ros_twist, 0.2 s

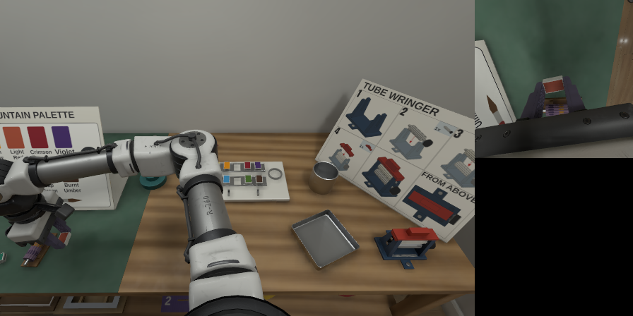R 527 442 51, 1 0 -100, -99 -13 -1, 31. Base. Head 0 45. Camera 251 1 606, 71 0 -71, 0 -100 0

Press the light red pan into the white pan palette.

twist: {linear: {x: 0.118, y: -0.194, z: 0.080}, angular: {x: 0.00, y: -0.02, z: -0.03}}
gripper: {position: 0.000}
cmd_vel: {linear: {x: 0.000, y: 0.000}, angular: {z: 0.00}}
head: {pan: 0.00, tilt: 0.00}
